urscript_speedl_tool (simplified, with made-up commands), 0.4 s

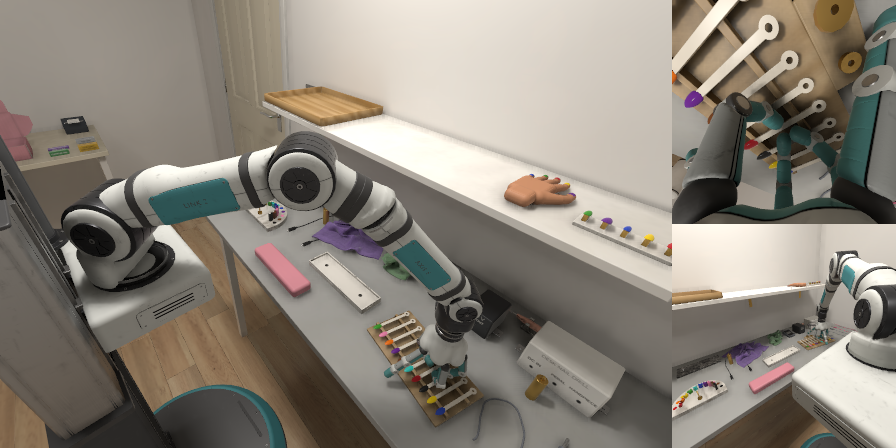R 271 726 438, 0 100 0, 46 0 -89, 14, tips 0 -15 132, 113 -37 129, 9 12 132, -9 12 132, -113 -37 129. Base. Camera 745, 2 57 82, 100 -4 0

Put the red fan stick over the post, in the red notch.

speedl(in_tool([0.000, 0.000, 0.000, 0.00, 0.00, 0.00]), a=5)
rq_move(255)
set_thumb([0.000, 0.018, 0.000])
set_index([0.002, 0.000, -0.003])
set_middle([-0.010, -0.014, 0.001])
set_ring([0.010, -0.014, 0.001])
set_little([0.000, 0.000, 0.000])
set_base([0.000, 0.000, 0.000])
